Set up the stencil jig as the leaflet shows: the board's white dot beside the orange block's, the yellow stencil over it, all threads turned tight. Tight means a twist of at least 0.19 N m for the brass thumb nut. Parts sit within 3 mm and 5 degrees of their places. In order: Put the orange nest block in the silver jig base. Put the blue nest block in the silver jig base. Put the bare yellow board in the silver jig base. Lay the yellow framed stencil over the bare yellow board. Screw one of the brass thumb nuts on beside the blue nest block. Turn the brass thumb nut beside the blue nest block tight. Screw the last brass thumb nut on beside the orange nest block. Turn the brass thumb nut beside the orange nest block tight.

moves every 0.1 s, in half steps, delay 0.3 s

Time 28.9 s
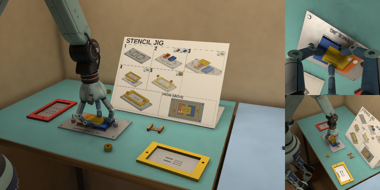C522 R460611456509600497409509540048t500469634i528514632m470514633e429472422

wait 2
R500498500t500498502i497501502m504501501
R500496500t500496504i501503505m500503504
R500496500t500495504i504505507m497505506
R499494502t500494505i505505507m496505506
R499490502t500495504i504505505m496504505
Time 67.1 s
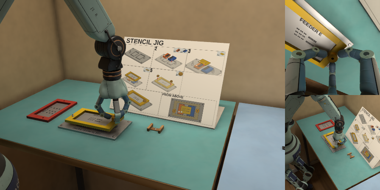C522 R475607452499600499599500486031t500477632i520511633m480511633e436474418

R501500498500382500500
R501500498499380502500
R500500500499378502500
R499500502500380500500
R500500500500380500500
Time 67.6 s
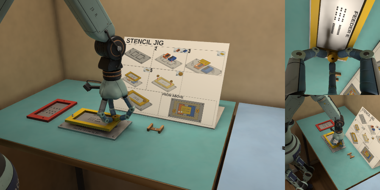C522 R475607452499600499546501589031t500477632i520511633m480511633e436474418

R500500500500378500500
R500500500500380500500
R500500500500380500500
R500500500500378500500
R500500500500378500500
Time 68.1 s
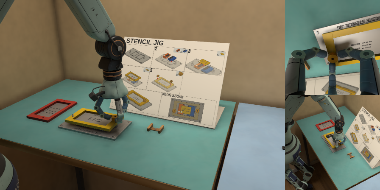C522 R475607452499600499450500587031t500477632i520511633m480511633e436474418

R500500500500380500500t500505500i496498500m505498500
R500500500500378500500
R500500500500388500500t500505500i496498500
R500500500500430500500t500499500i495498500m502499500
Ri496498500m501500500
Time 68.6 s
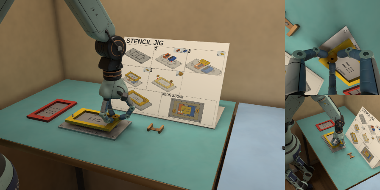C522 R475607452499600499402499481024t500480632i518510633m483510633e436474418

R500500500500496500500t500502498i496497497m505497497
Rt500506497i493496494m509495494
Rt500506497i493496494m509495494
R500500500501508498500t500506497i492495494m510495494
R500500500501550498500t500506496i491494493m510494493
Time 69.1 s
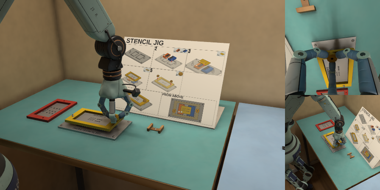C522 R475607452499600499413499451021t500480632i515509633m483509633e436474418

R500500500500594500500t500505497i492495494m509494494
R500500500502616501500t500506497i491495494
R500500500502618501500t500507496i490494493m510493493
R501500498500620500500t500508496i488494492m512492492
R501500498499620502500t500508495i488493492m512492491
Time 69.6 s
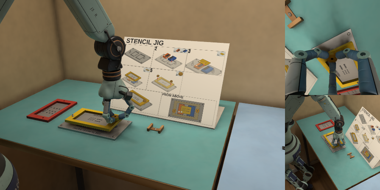C522 R475608452500600499400500496020t500481632i515509632m485509632e436474418

R501500498500618500500
R501500498500618500500
R501500498500618500500
R501500498500620500500
R501500498500620500500
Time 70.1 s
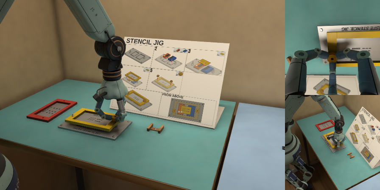C522 R475608452500600499452500588020t500482631i515509632m485510632e436474418

R501500498500618500500
R500500497500602500500
R500500497500586500500
R500500497500578500500
R500500497500576500500
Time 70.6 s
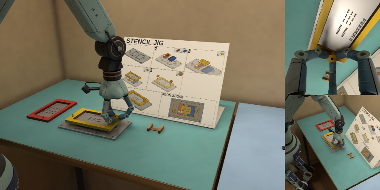C522 R475608452499600499555501583020t500482631i515509632m485510632e436475419

R500500497500574500500
R498500499500574500500
R498500499500574500500i487494492
R498500499500574500500
R498500499500574500500
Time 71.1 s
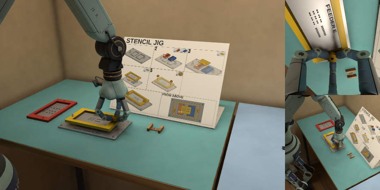C522 R475608452499600499597501526020t500482632i515508632m485510632e436475418

R498500499500576500500
R498500499500574500500
R500498500500576500500i486496492m510489492
R500498500498576499500
R500500500498572499500t500509495i484498491m509489492
